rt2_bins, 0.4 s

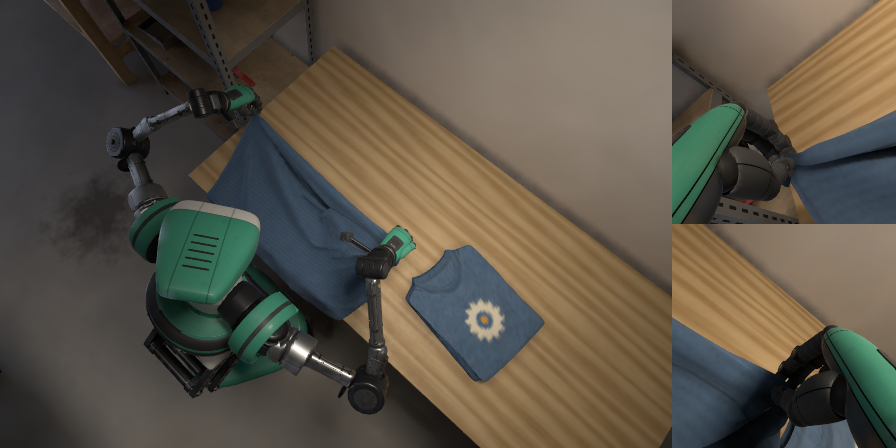R 524 -305 972, 16 0 -99, 99 0 16, 0, tips 16 45 122, 20 59 126, 3 58 126, -12 51 121, -28 53 109. L 548 291 991, 15 -1 -99, -99 -1 -15, 0, tips 16 -49 121, 22 -60 126, 4 -56 124, -13 -53 121, -28 -55 109. Base. Camera 189 -385 2077, 23 21 -95, 67 -74 0

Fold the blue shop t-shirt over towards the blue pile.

0 155 128 112 128 121 127 253 128 128 128 128 128 128 128 128 128 128 128 128 128 128 128 159 128 110 128 114 128 255 128 128 128 128 128 128 128 128 128 128 128 128 128 128 128 128 128 128
